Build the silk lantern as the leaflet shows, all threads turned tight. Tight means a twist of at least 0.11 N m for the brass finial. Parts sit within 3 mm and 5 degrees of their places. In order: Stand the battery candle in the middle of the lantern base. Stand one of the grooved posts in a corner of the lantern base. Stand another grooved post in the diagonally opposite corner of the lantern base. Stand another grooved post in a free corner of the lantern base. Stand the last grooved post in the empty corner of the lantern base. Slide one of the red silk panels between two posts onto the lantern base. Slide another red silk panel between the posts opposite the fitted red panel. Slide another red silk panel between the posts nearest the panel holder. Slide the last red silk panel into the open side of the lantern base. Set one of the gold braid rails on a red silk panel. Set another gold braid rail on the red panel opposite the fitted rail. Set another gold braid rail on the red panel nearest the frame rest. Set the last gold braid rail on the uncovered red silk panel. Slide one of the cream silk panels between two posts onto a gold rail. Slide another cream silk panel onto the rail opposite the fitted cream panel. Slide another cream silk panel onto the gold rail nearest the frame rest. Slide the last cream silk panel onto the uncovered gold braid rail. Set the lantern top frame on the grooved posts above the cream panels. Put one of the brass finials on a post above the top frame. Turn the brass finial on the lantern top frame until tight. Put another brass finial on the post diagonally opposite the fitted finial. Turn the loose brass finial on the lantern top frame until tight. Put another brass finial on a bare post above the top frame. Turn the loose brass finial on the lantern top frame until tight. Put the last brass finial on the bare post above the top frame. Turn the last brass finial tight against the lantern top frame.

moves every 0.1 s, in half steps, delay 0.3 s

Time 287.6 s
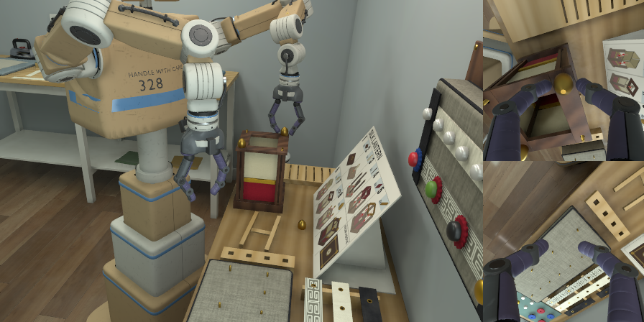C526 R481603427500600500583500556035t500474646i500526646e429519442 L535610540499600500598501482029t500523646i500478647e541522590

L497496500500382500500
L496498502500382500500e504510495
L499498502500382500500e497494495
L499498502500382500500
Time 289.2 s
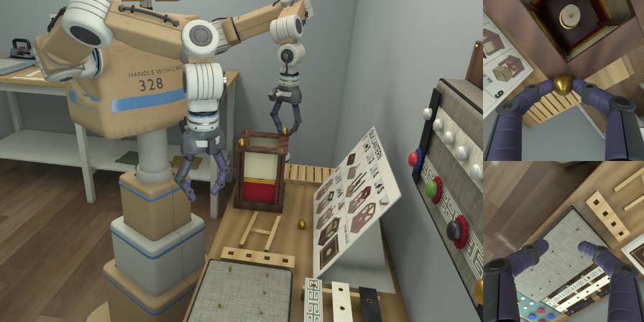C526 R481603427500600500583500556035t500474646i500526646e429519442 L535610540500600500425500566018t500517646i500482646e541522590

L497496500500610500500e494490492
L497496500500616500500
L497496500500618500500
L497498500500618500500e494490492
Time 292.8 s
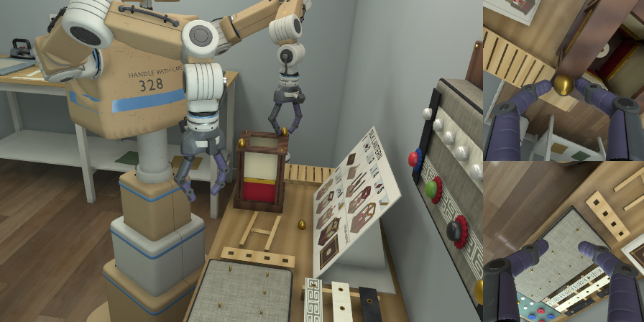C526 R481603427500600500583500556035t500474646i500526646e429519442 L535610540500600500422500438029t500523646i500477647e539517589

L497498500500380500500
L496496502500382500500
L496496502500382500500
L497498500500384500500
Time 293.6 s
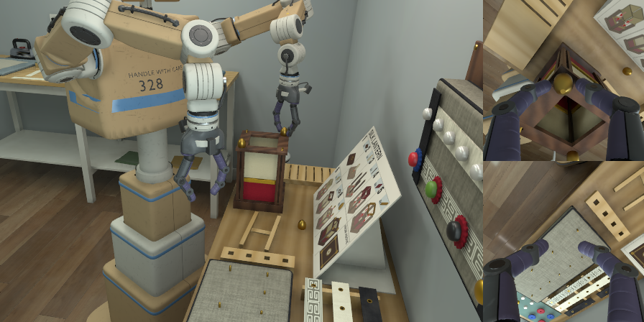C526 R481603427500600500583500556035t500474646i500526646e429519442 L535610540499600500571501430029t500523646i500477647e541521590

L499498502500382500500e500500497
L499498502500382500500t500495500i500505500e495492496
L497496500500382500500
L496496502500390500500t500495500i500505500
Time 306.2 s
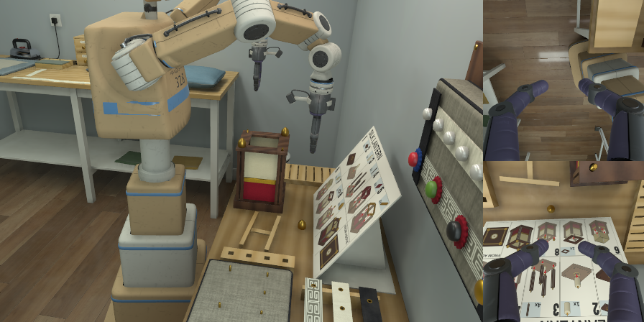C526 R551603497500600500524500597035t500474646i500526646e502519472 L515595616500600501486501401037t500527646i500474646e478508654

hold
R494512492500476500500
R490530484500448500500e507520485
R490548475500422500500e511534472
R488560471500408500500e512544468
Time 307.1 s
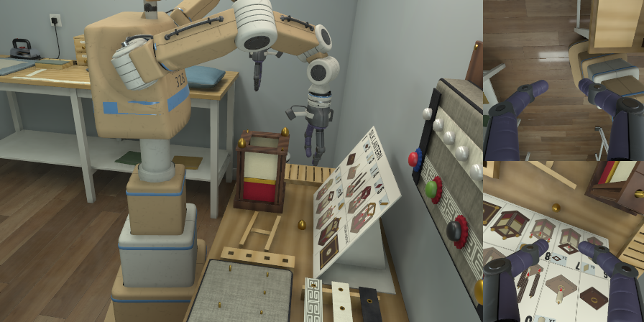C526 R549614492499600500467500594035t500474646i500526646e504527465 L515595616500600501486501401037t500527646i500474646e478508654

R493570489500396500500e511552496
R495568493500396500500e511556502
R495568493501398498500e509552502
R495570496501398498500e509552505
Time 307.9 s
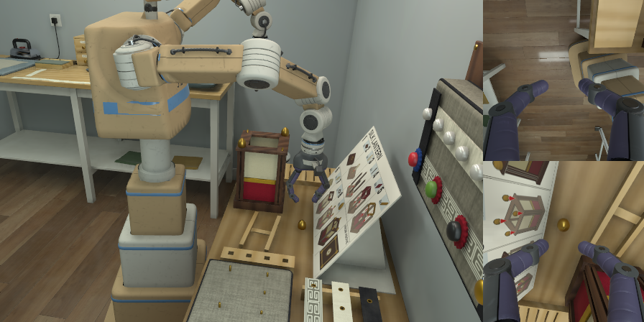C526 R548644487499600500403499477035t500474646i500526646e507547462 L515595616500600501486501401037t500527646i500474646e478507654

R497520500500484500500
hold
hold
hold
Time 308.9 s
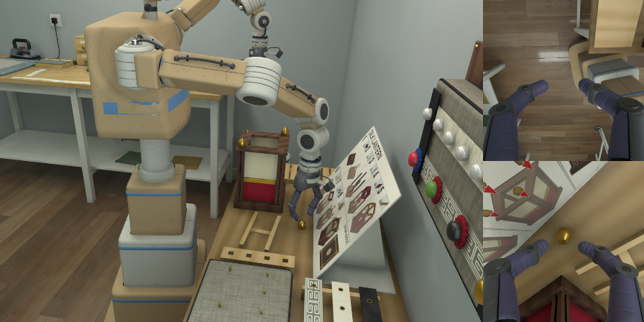C526 R548654487500600500419500442035t500474646i500526646e508553464 L515595616500600501486501401037t500527646i500474646e478508654

R494514500t500502500i500498500
R494532500t500506498i500491498
R494538500t500505500i500496500
R497530500i500497501
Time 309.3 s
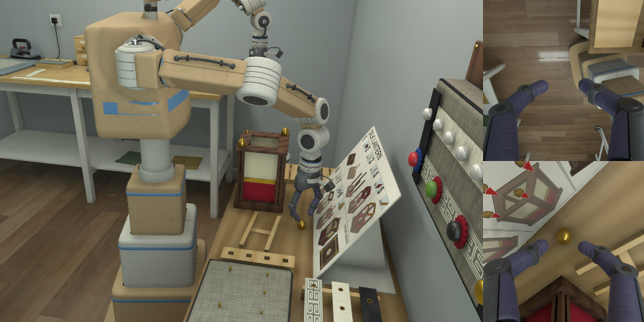C526 R548655487500600500419500442035t500474646i500526646e508554464 L515595616500600501486501401037t500527646i500474646e478508654

R497514500t500502501i500498501
Rt500504501i500497501
Rt500504500i500496500
Rt500505500i500495500
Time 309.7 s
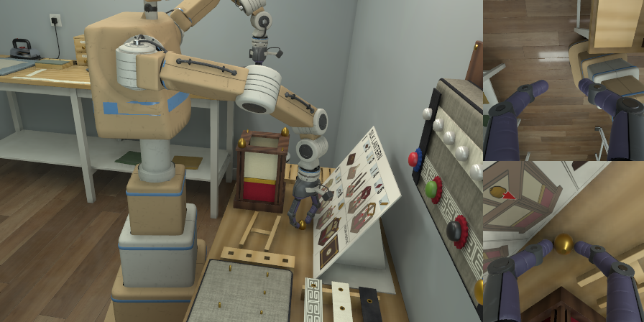C526 R548661487500600500419500442025t500479646i500521646e508558466 L515595616500600501486501401037t500527646i500474646e478508654

Rt500504498i500494498
Rt500509496i500486494
Rt500515494i500477490
Rt500516493i500477489
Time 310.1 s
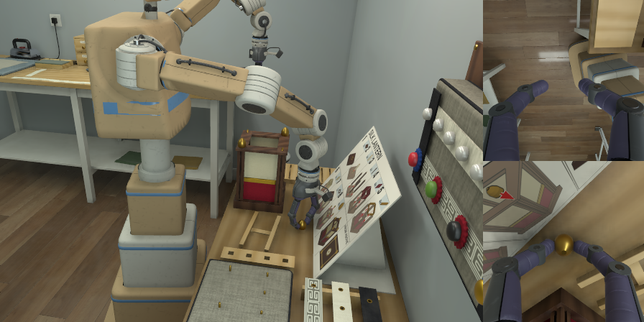C526 R547661487500600500419500442020t500482646i500519647e508558466 L515595616500600501486501401037t500527646i500474646e478508654

Ri500477490
hold
hold
R497464500500484500500
R497430500500464500500
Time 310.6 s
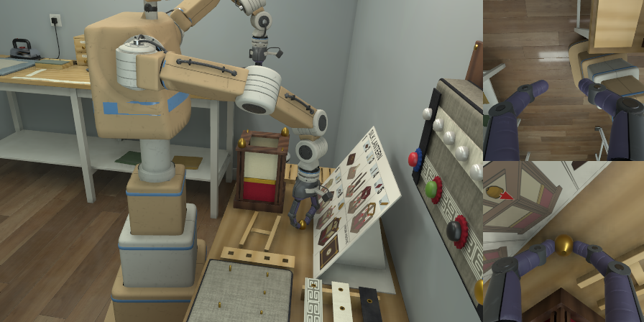C526 R547661487500600500419500442018t500483645i500517646e508558466 L515595616500600501486501401037t500527646i500474646e478508654

R498394499500440500500e501432480
R497376500500420500500
R497364500500410500500
R494362500500406500500e486410498
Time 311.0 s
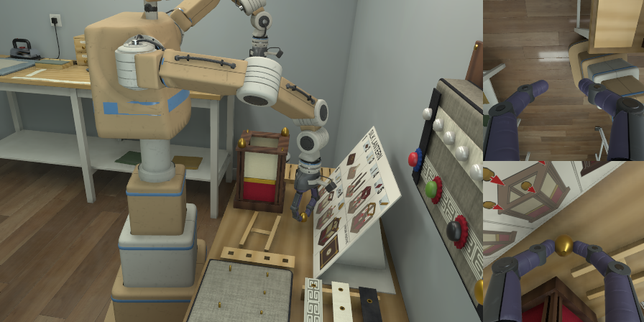C526 R548649487500600500434500425018t500483645i500517646e507550463 L515595616500600501486501401037t500527646i500474646e478508654

R488366511499406502500e482418503
R481370526499406502500e480420514
R464390548500410503500e478424526
R450408568500412503500
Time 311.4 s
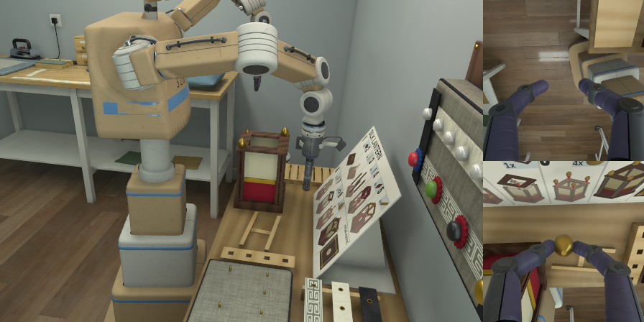C526 R547622488501600500494500400018t500483645i500517646e504531459 L515595616499600501486501401037t500527646i500474646e478508654

R442434577499420502500
R443452575500428500500
R454478560502442501500
R466500542500458503500
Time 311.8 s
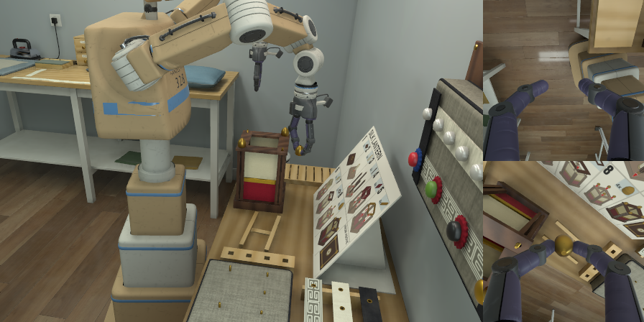C526 R538603500501600500553499415018t500483645i500517646e499516464 L515595616499600501486501401037t500527646i500474646e478508654

R481520523500474503500
R492530509502486501500
R497524500
hold
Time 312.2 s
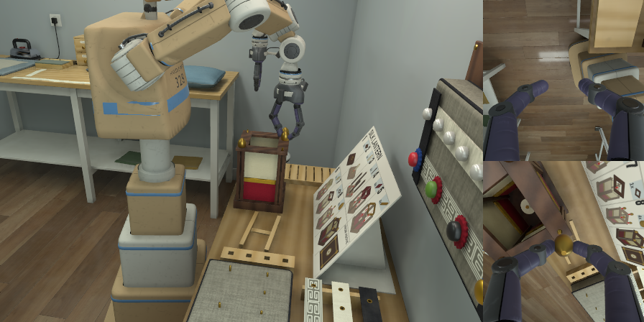C526 R531602510500600500578500437018t500483645i500517646e499514469 L515595616500600501486501401037t500527646i500474646e478508654

hold
hold
hold
R496502499
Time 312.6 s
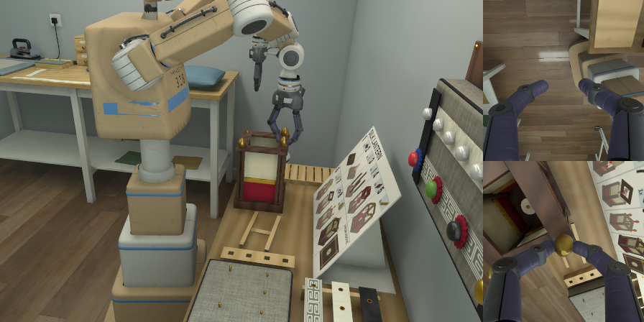C526 R531606510500600500579500439018t500483645i500517646e500516469 L515595616500600501486501401037t500527646i500474646e478508654

R494506498
R494508498
R496508499
R497508500
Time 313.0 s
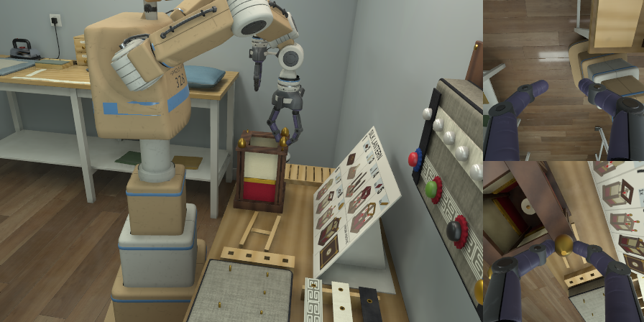C526 R531606510500600500579500439018t500483645i500517646e500516468 L515595616500600501486500401037t500527646i500474646e478508654

R498506499
R498506499
R496506499
R496504499
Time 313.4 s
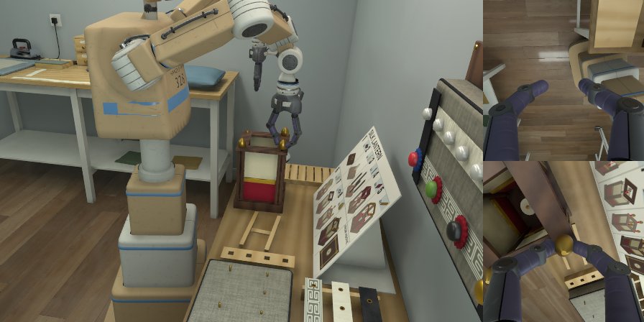C526 R531609510500600500579500439018t500483645i500517646e500517468 L515595616500600501486501401037t500527646i500474646e478508654

R498498499
hold
hold
R496498499
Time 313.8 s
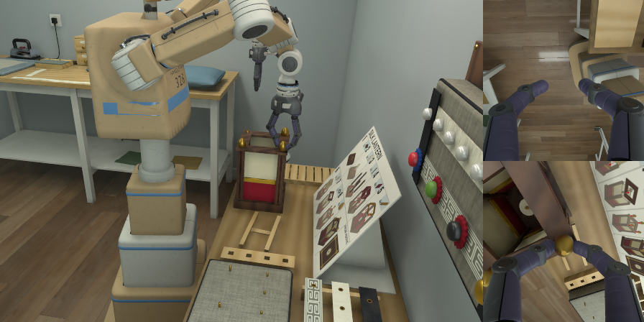C526 R531609510500600500579500439018t500483645i500517646e501518468 L515595616500600501486501401037t500527646i500474646e478508654

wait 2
R497498497500546500500
R497498500500594500500
R497498500500616500500
R497498500500618500500
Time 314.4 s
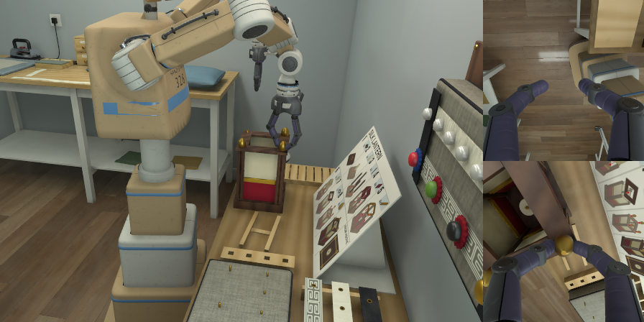C526 R531609510500600500572500430018t500483645i500517646e501518468 L515595616500600501486501401037t500527646i500474646e478508654

R496498499500618500500e505508504
R496498499500620500500
R497498500500618500500e502500507
R497498500500620500500e501498508
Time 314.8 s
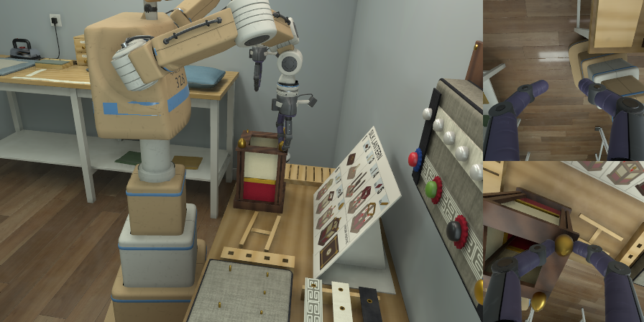C526 R531609510500600500495500400018t500483645i500517646e502521467 L515595616500600501486501401037t500527646i500474646e478508654

R497498500498620499500
R497498500500618500500e502502507
R498498499500622500500
R498498499500622500500e500500506
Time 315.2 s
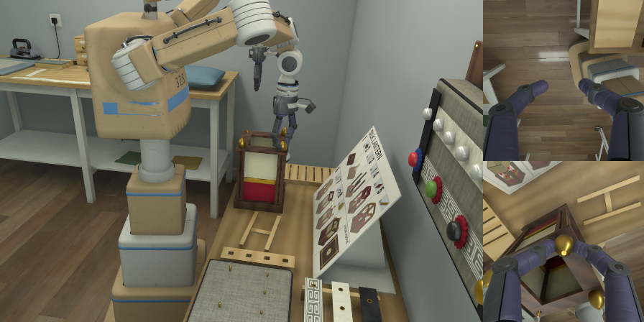C526 R531609510500600500423500436018t500483645i500517646e502521467 L515595616500600501486501401037t500527646i500474646e478508654

R498498499500618500500
R498498499500618500500e500498506
R498498499500618500500
R497498500500620500500e500498506
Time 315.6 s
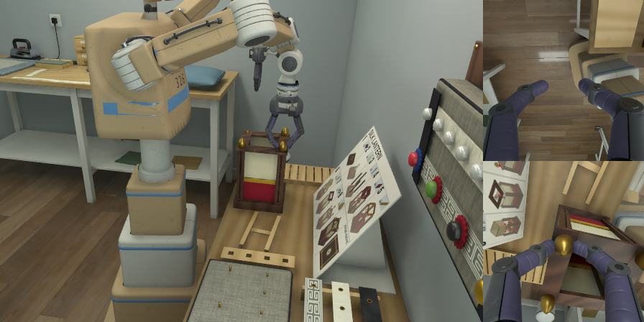C526 R531609510500600500401500517018t500483645i500517646e502522467 L515595616500600501486501401037t500527646i500474646e478508654

R498498499500618500500
R498498499500618500500e502502504
R498498499500620500500e500498503
R496498499500620500500e500498503
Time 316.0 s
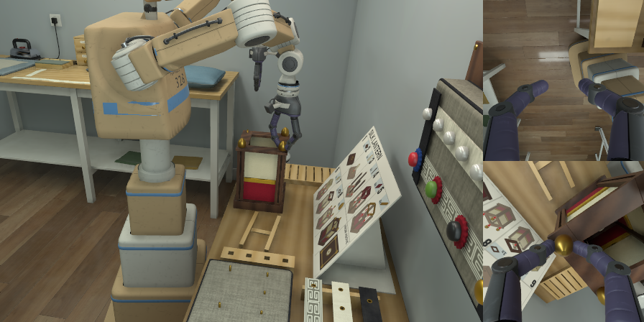C526 R531609510500600500447500585018t500483645i500517646e502522467 L515595616500600501486501401037t500527646i500474646e478508654

R496498499500620500500e500500503
R497498497500618500500
R497498497500618500500e500500503
R497498497500620500500t500511496i500482493
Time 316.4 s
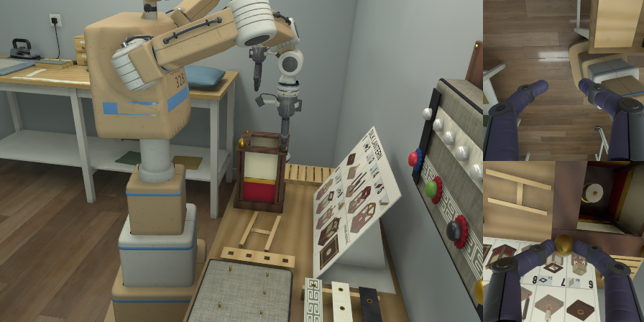C526 R531609510500600500529500596018t500483645i500517646e502521467 L515595616500600501486501401037t500527646i500474646e479508654

R496498499500620500500t500504499i500494498
R496498499500612500500t500499500i500501500e507516498
R497498497500572500500t500497500i500503500
R498498499500522500500t500497500i500503500
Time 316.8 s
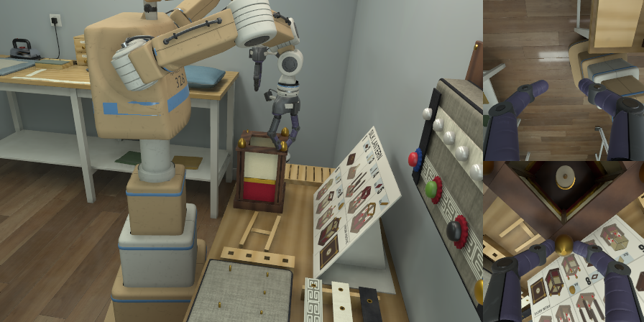C526 R531609510500600500591500541018t500482646i500518646e503523466 L515595616500600501486500401037t500527646i500474646e478508654

R497498500500460500500
R497496500500412500500
R496496499500386500500t500498500i500501500
R496498499501384498500i500501500e494482510
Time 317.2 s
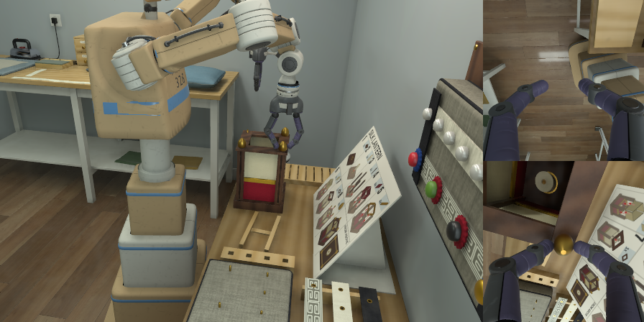C526 R531610510500600500598500522025t500479646i500521646e503523466 L515595616500600501486501401037t500527646i500474646e478508654

R497498500501382498500t500498500i500501500
R497498500500382500500i500501500
R498496499500382500500e494482516
R498498499500382500500
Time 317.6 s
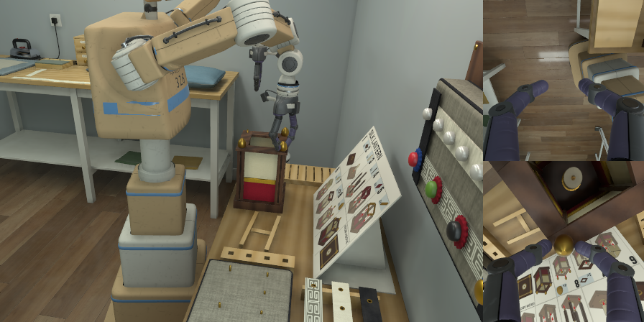C526 R531609510500600500552500586028t500477646i500522646e502520468 L515595616500600501486501401037t500527646i500474646e478508654

R497496500500382500500
R496498499500382500500
R497498497500382500500
R498498499500382500500
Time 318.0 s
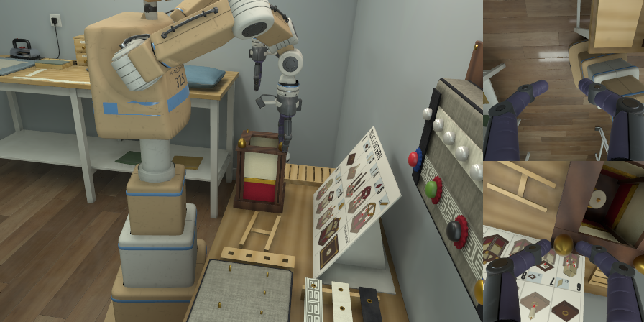C526 R531609510500600500471500596029t500477646i500522646e500516470 L515595616500600501486501401037t500527646i500474646e478508654

R497496500500384500500e503504503
R496498499500382500500
R497498497500384500500e503506500
R498498499500384500500
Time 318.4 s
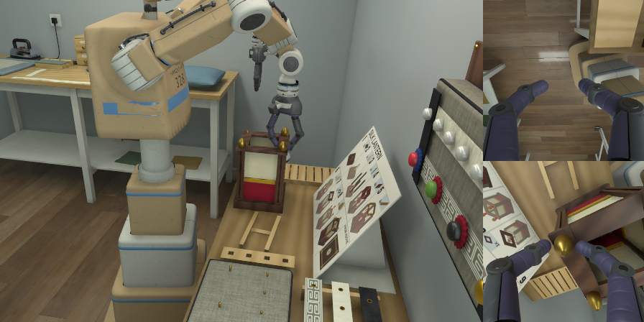C526 R531609510500600499409500542029t500477646i500523646e499514471 L515595616500600501486501401037t500527646i500474646e478508654

R497498500502382501500e502504501
R497496500500380500500e503504500
R496498499500384500500
R497498500500384500500e502502501
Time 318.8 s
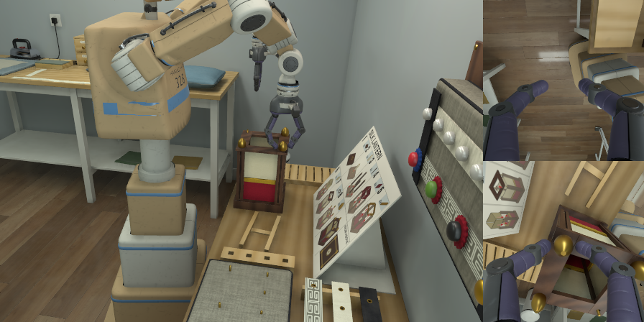C526 R531609510500600500408499462029t500477646i500523646e499514471 L515595616500600501486501401037t500527646i500474646e478508654

R497498500500384500500e503506500
R498498499500384500500
R497498497500382500500e502502501
R496496499502382501500
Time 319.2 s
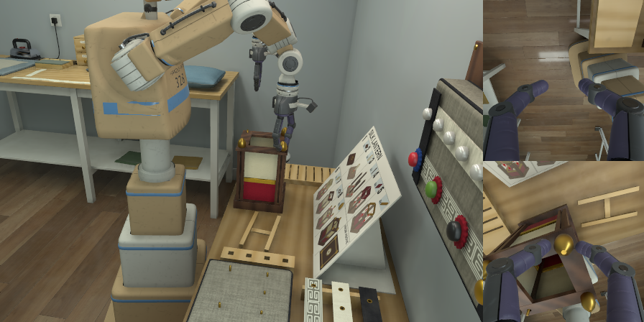C526 R531609510500600499466499406029t500477646i500523646e499515471 L515595616500600501486501401037t500527646i500474646e478508654

R496498499502384501500e503506497
R498498499501382498500t500504500i500496500
R498498499500384500500
R497496500500392500500t500504500i500496500
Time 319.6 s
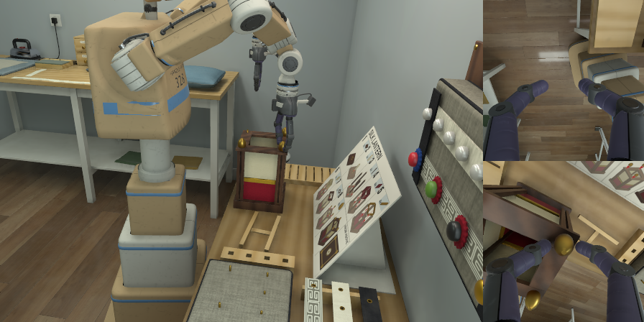C526 R531609510500600500547500412029t500477646i500523646e499514471 L515595616500600501486501401037t500527646i500474646e478508654

R497496500500428500500t500504500i500496500
R497498500500472500500t500504500i500501500
Rt500501500i500499500
Rt500505498i500490497
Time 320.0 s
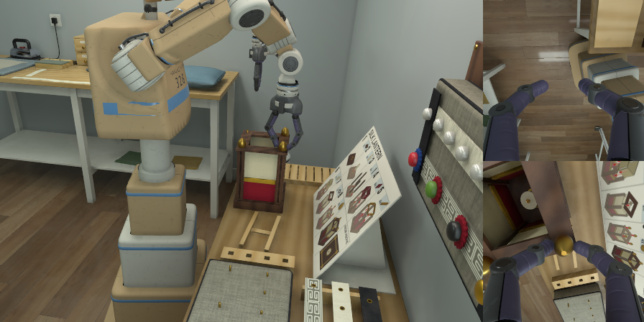C526 R531609510500600500593500463022t500481646i500520647e498512472 L515595616500600501486501401037t500527646i500474646e478508654

Rt500511495i500480492
R497498497t500515493i500475489
R497498497501526498500
R498496499500572500500t500515494
R498496499500608500500
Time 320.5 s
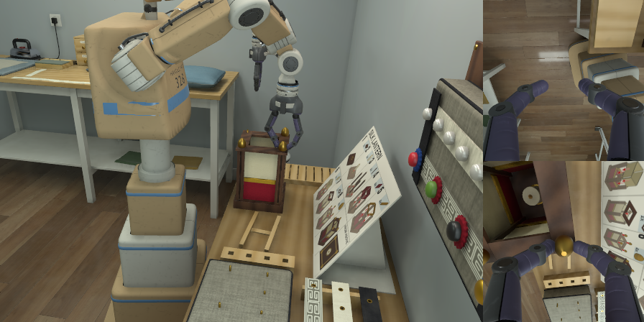C526 R531610510500600500594500465018t500483645i500518646e498512473 L515595616500600501486501401037t500527646i500474646e478508654

R498496499500624500500
R498498499500626500500
R498498499500624500500
R498496499500622500500
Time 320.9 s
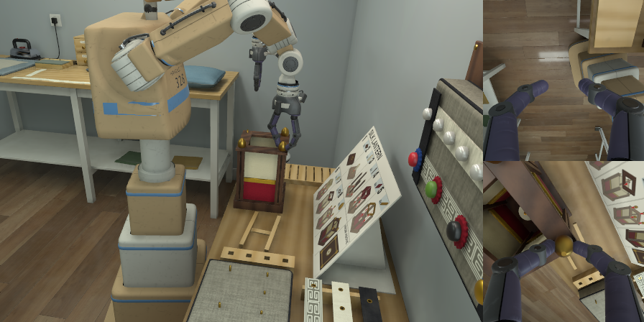C526 R531610510500600500553500415018t500483645i500518646e500515470 L515595616500600501486501401037t500527646i500474646e478508654

R498496499498626499500e508516497
R497496497498624499500
R497496497500626500500
R498496499500622500500e503508503
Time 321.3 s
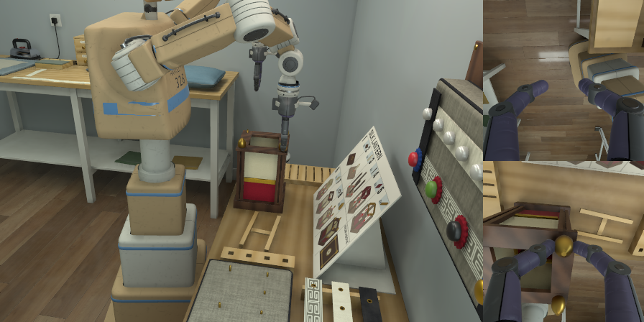C526 R531610510500600500468500405018t500483645i500518646e502520468 L515595616500600501486501401037t500527646i500474646e478508654

R497496497500624500500
R496496499498624499500e499496504
R497496497500626500500
R498496499500624500500e500498506
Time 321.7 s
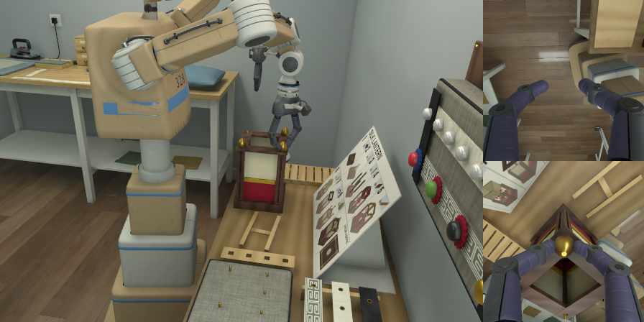C526 R531610510500600500407500464018t500483645i500518646e502522467 L515595616500600501486501401037t500527646i500474646e478508654

R497496497500626500500e502502504
R496496499500624500500e500498506
R496496499500624500500e500500503
R497496500500622500500
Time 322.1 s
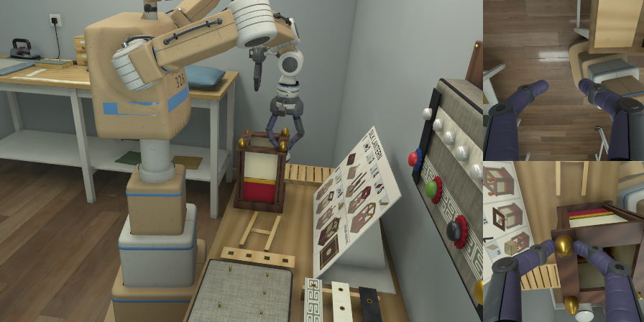C526 R531610510500600500414500550018t500483645i500518646e502522467 L515595616500600501486501401037t500527646i500474646e478508654

R497496500500624500500e502502504
R497496500500626500500e500498503
R496496499500626500500e499494504
R497496500500622500500
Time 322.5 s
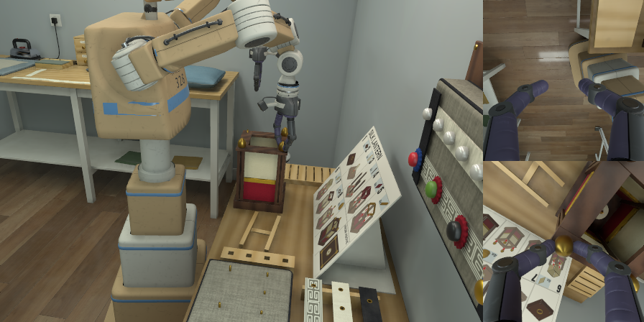C526 R531610510500600500484500599018t500483645i500518646e503522467 L515595616500600501486501401037t500527646i500474646e478508654

R497496500500622500500e500500503
R497496500500624500500t500508497i500488496
R497496500500626500500t500501500i500500501e504510501
R498496499500598500500t500498500i500502500
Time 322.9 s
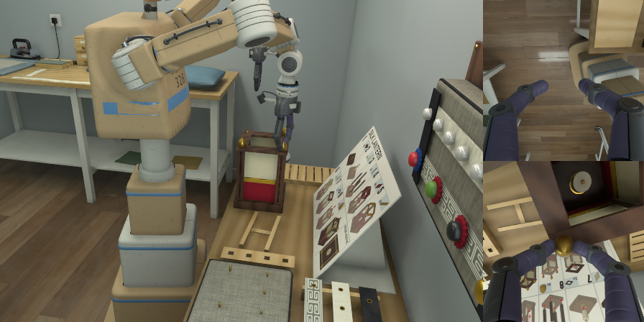C526 R531610510500600500566500575018t500483645i500518646e502522467 L515595616500600501486501401037t500527646i500474646e478508654

R497496497500550500500t500496500i500504500
R496498499500490500500i500503499
R497498500500432500500
R497498500500396500500t500498500i500501500e495484509
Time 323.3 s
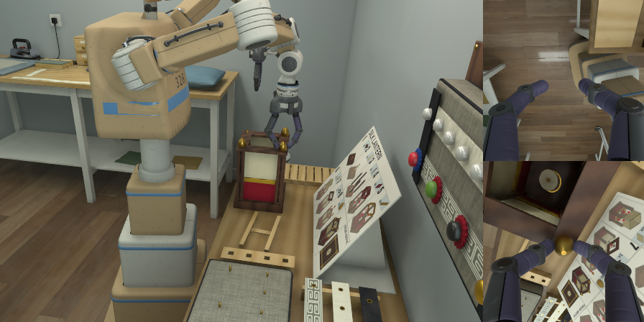C526 R531609510500600500598500518023t500480646i500520647e503524466 L515595616500600501486501401037t500527646i500474646e478508654

R498498499501384498500
R497496497500382500500
R496498499500384500500t500499500i500501500e494482513
R497498500500384500500
